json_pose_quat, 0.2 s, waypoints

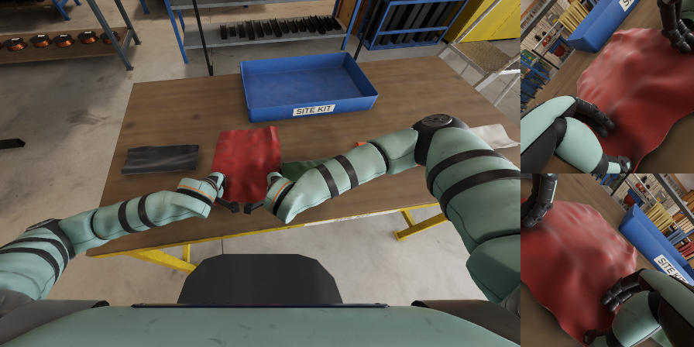R 361 -34 14, 3 2 -100, 100 0 3, 37, tips 13 15 104, 17 64 105, 3 64 105. L 359 117 15, 0 -2 -100, -100 -1 0, 37, tips 13 -15 105, 18 -64 105, 4 -64 105. Base. Head 0 55. Camera 98 0 558, 52 0 -86, 0 -100 0
{"right": {"position": [0.361, -0.034, 0.014], "rotation": [0.002, 0.706, 0.708, 0.016], "gripper": 0.037, "thumb": [0.013, 0.015, 0.104], "index": [0.017, 0.064, 0.105], "middle": [0.003, 0.064, 0.105]}, "left": {"position": [0.359, 0.117, 0.015], "rotation": [0.007, 0.709, -0.705, 0.009], "gripper": 0.037, "thumb": [0.013, -0.015, 0.105], "index": [0.018, -0.064, 0.105], "middle": [0.004, -0.064, 0.105]}, "base": [0.000, 0.000, 0.000], "head": [0.000, 0.959]}

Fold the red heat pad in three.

{"right": {"position": [0.361, -0.035, 0.009], "middle": [0.004, 0.064, 0.105]}, "left": {"position": [0.359, 0.118, 0.012], "thumb": [0.013, -0.014, 0.105]}}
